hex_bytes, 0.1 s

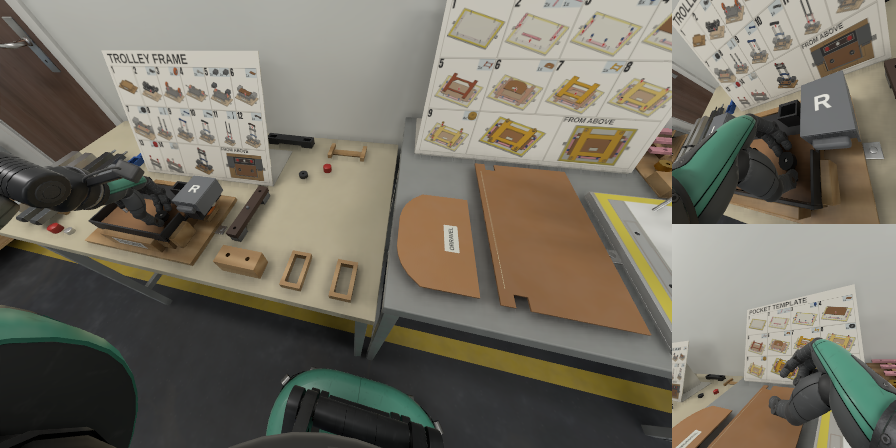R 404 200 196, -75 48 45, 24 -44 86, 17, tips 15 24 124, 15 69 126, 7 43 74, -10 40 66, -21 39 60. L -413 363 315, 0 100 -1, 24 -1 -97, 27, tips 16 -27 123, 24 -70 124, 6 -68 123, -10 -43 56, -22 -42 51. Base. Head 14 40. Camera 1188, -5 80 60, 100 6 0

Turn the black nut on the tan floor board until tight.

800800800800800800D318008008008008008008008008008008008008008008008057FE8077FC8075BFB74800800800800800800800800800800800800800800800800800800800800
